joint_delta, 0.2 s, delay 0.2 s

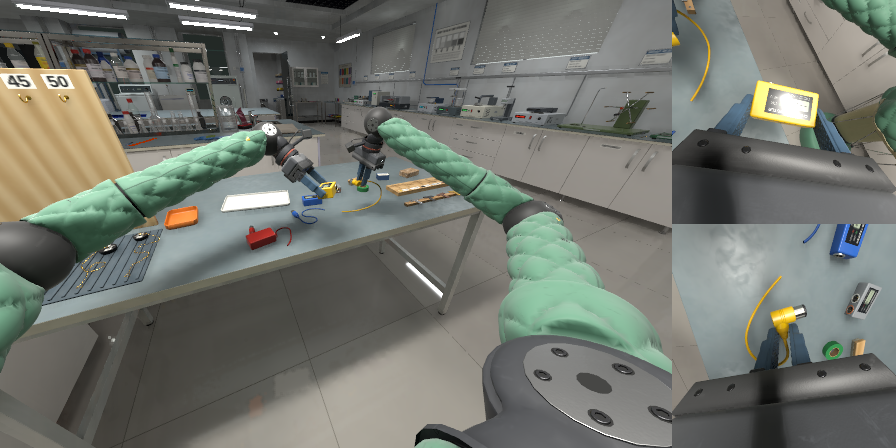R joints 67 70 -44 101 82 -101 108, 756 -566 127, 24 5 -97, 96 13 24, 16. L joints 91 1 -77 75 -47 78 -53, 674 -358 169, -58 -52 -63, -75 65 14, 80. Torso joints 457. Camera 138 -56 419, 72 -46 -52, -54 -84 0

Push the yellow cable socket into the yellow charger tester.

R458575546577601574180484 L499500500499500500499490
